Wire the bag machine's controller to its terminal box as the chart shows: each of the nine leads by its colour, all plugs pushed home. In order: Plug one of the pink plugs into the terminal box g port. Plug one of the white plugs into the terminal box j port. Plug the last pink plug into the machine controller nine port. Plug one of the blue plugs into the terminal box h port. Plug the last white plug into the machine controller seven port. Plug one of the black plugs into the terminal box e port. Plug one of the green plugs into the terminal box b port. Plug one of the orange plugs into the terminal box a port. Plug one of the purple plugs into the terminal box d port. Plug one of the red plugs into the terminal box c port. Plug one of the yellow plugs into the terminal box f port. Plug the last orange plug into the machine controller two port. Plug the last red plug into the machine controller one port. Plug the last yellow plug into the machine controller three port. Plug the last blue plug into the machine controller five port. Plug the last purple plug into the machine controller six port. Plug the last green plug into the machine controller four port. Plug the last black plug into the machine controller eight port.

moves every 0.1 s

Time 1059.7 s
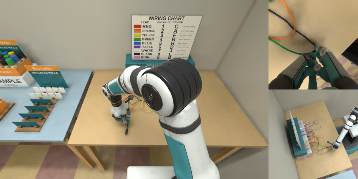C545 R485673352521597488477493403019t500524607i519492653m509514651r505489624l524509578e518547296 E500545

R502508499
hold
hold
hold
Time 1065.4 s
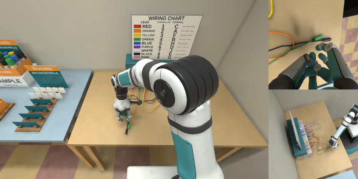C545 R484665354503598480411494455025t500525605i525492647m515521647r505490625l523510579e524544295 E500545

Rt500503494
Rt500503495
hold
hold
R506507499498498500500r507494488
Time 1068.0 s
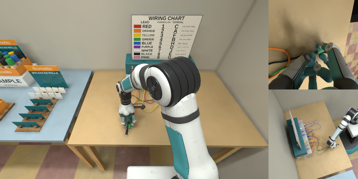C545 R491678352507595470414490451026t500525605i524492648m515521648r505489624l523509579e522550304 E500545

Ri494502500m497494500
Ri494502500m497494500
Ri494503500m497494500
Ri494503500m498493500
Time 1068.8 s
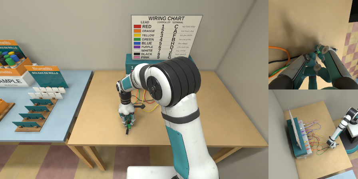C545 R490677352507595469414490451023t500524607i521493651m513519652r505489624l524509578e522550304 E500545

hold
R501504499
R501503499
R501502499
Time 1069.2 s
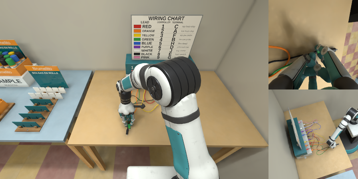C545 R490677353507595469414490451023t500525605i520493652m513518653r505489624l523509578e522550304 E500545

R501500499
R501498499
R501495499
R501493499i495505499m500493499
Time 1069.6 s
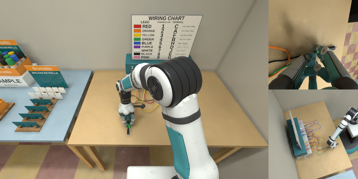C545 R490676352507595470414490451022t500524607i519492652m512516652r505489624l524509578e522549303 E500545

R501493499i496506499
hold
R501498499i496506498m499492498
Ri496506499
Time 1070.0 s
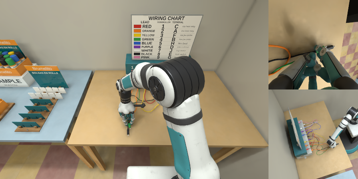C545 R490675352507595470414490450022t500525605i518492653m512516653r505489624l523509578e523549302 E500545

hold
hold
hold
hold
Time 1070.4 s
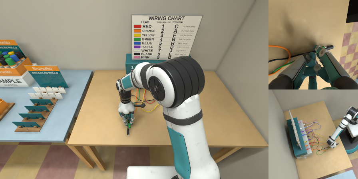C545 R490675352507595470414490450021t500525606i517492653m511516653r505489624l523509578e523549302 E500545

hold
R500497505
R499496510501500500500
R498496513
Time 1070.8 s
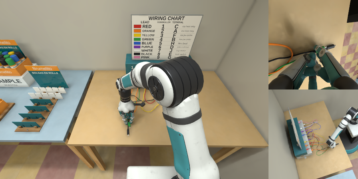C545 R490674355507595470414491450021t500525605i517492653m511516653r505490624l523509579e522549303 E500545

R498496513502500501500
R498496513
R498496513
R498497513501499500500
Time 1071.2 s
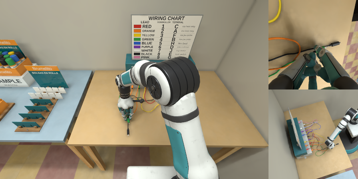C545 R489673361506596472414491450021t500525606i517492653m511516653r505489624l523509578e522551306 E500545

R499497513502498500500
R499497513502497501500
R498497513502497501500
R498498512502496500500
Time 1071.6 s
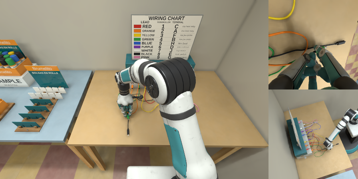C545 R488672367506596475416492447021t500525605i517492653m511516653r505489624l523509579e521553308 E500545

R499498512502495500500
R499498512502495501500
R500498511501496501500
R500498506
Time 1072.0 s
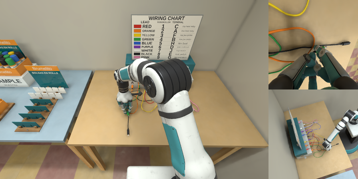C545 R487671373508597477420492441021t500525606i517492653m511516653r505489624l523509578e520555310 E500545

R501499501501499500500
hold
hold
hold
hold
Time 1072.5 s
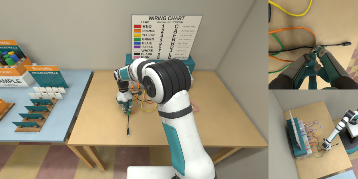C545 R487671373508597478420493440021t500525605i517492653m511516653r505489624l523509579e520555310 E500545

hold
R498499503500499500500
R496499507501498501500
R496499509501498501500
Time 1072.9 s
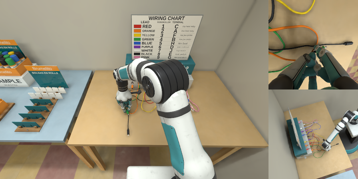C545 R486671375508597479422493438021t500525606i517492653m511516653r505489624l523509578e520556311 E500545

R496499508501498500500
R496499509501498500500
R496499508501498501500
R496499508502498501500
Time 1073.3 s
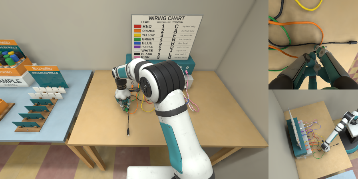C545 R484671379508598480423493436021t500525606i517492653m511516653r505489624l523509578e519558313 E500545

R496499507502498501500
R498498504501498500500
hold
R501499499
hold
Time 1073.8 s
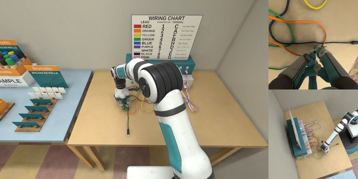C545 R483671381508598481425494434021t500524607i517492653m511516653r505489624l524509578e518559314 E500545

hold
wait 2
R504500495
R506502491
R505505492
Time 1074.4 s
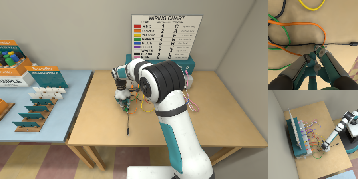C545 R484672379508598481425494434021t500525605i517492653m511516653r505489624l523509579e518558313 E500545

R502507496
R501505498
hold
hold
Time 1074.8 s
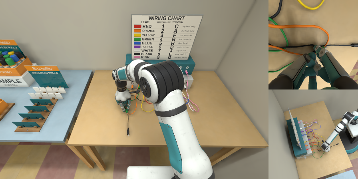C545 R484674379508598481425494434021t500525606i517492653m511516653r505489624l523509578e518558313 E500545

hold
hold
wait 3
R501494498
R502491497
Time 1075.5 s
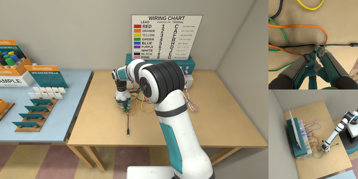C545 R484673378508598481425494434021t500525605i517492653m511516653r505489624l523509578e518558313 E500545

R504493494
R507497491
R508499490
R508499490
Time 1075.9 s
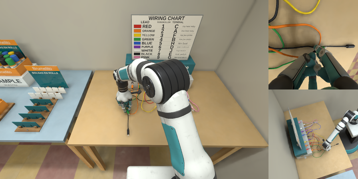C545 R487672375508598481425494434021t500524607i517492653m511516653r505489624l524509578e520555310 E500545

R507499490
R506499491
R504499495
hold
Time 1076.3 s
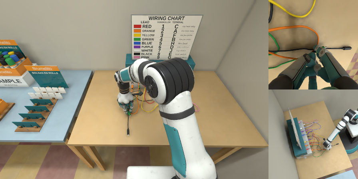C545 R489672372508598481425494434021t500525605i517492653m511516653r505489624l523509578e521553308 E500545

R501499499
hold
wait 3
R499499503
R497499506
